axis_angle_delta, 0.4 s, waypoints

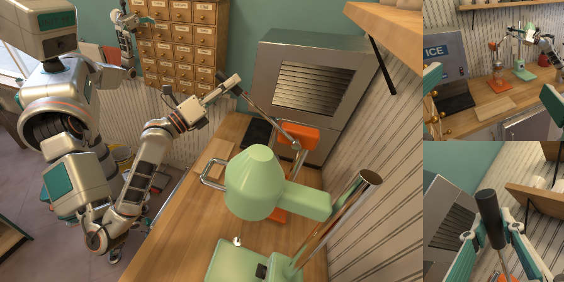R 573 -484 532, 91 17 39, -14 -75 65, 24. L 423 226 564, 35 -93 -7, -90 -32 -29, 144. Camera 307 -945 752, 31 70 -64, 92 -39 2

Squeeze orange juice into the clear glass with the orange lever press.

right position: 4.5 -4.3 6.3; rotation: 0.70 0.71 0.01 19.3; gripper: 0.0
left position: 0.1 0.0 -0.1; rotation: -0.13 0.66 -0.74 0.1
